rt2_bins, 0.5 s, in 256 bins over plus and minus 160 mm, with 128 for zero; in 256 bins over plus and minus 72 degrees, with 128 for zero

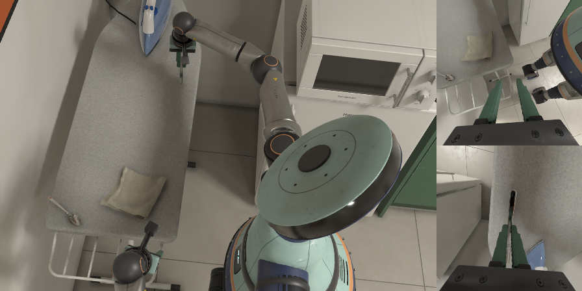R 369 -694 944, 4 -20 -98, 99 11 2, 7. L 359 13 1022, -11 -54 -84, -97 23 -2, 32. Camera 236 572 2326, -1 -57 -82, -99 -8 7

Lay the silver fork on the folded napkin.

0 140 200 134 138 126 72 255 128 128 128 128 128 128 154
